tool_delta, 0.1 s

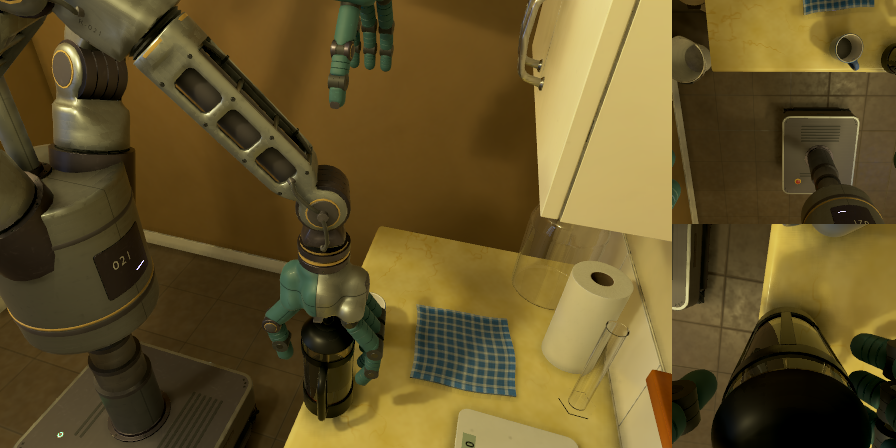R -13 716 566, 1 100 -1, 99 -1 -14, 123, tips 0 -78 232, 37 73 234, 0 73 234, -37 73 234. L 43 309 943, 0 100 0, -31 0 -95, 202, tips 0 120 232, 37 -117 234, 0 -117 234, -37 -117 234. Camera 855, 1 59 81, 100 -1 0

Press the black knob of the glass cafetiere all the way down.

R499501472501500500499t500499500i500496500m500496500r500496500 L500500500500500500500
